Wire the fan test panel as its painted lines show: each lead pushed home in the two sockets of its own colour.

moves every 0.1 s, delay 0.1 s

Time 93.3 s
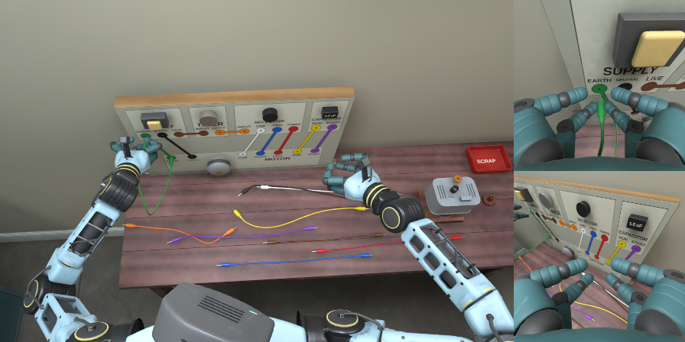C563 R550714366451542576584500554025t519479609i519521610m481517631r481483631e604677254 L423731394500543590600500500025t519520609i519479609m481491632r481514633e378743293

L499499505
L499499505
L499499505
L499500505
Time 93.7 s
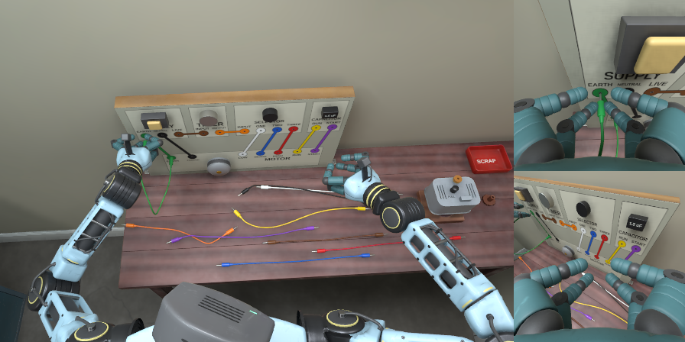C563 R550714366451542576584500554025t519479609i519521610m481517631r481483631e604677254 L422731396498543590600500502025t519520609i519479609m481491632r481514633e379743295

L499500506
L499500506m500501499
L499500507
L499500506m500502498
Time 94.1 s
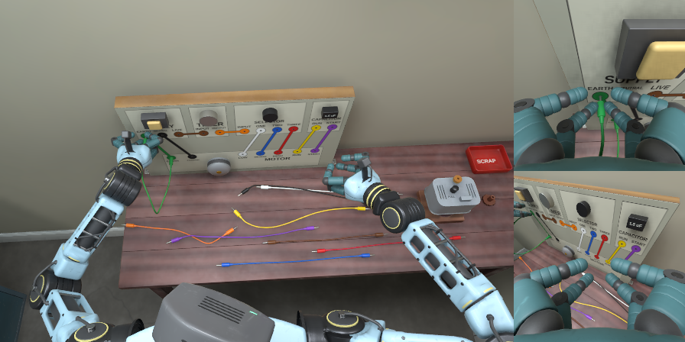C563 R550714366451542576584500554025t519479609i519521610m481517631r481483631e604677254 L422731398498543590600500502025t519520609i519479609m481491632r481514633e380743296

Lm500505497
Lm500509496
Lm500511495
hold
